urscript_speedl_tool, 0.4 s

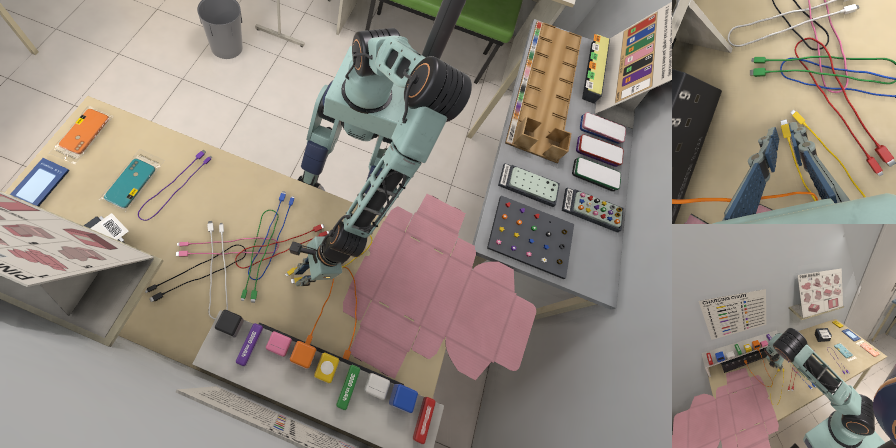R 8 1053 268, -35 93 -7, -16 1 99, 21. Base. Camera 1105, 9 92 38, 100 -10 0

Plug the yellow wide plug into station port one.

speedl(in_tool([-0.005, 0.000, 0.008, -0.01, 0.00, 0.00]), a=5)
rq_move(215)
set_base([0.000, 0.000, 0.000])
